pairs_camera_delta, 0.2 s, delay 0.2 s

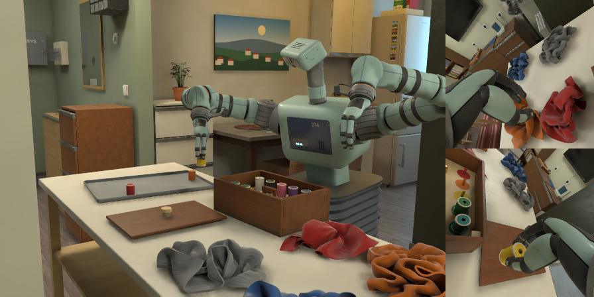R -65 20 1418, -1 98 18, -9 18 -98, 21, tips 13 23 104, 18 56 105, 3 57 105. L 314 -13 1113, -1 98 17, 49 -15 86, 21, tips 12 -23 104, 18 -56 105, 3 -56 105. Base. Camera 442, 0 -98 -17

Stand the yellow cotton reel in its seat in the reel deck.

R: position x=+87 y=+12 z=-54 rotation rx=-0.6 ry=-10.2 rz=-2.2 grip=-14 thumb thumb_x=+1 thumb_y=+13 thumb_z=-3 index index_x=-1 index_y=-8 index_z=-2 middle middle_x=+1 middle_y=-4 middle_z=-1 | L: position x=+0 y=+0 z=+0 grip=+1 thumb thumb_x=+0 thumb_y=+0 thumb_z=+0 | base forward=+0 left=+0 turn_left=+0.0
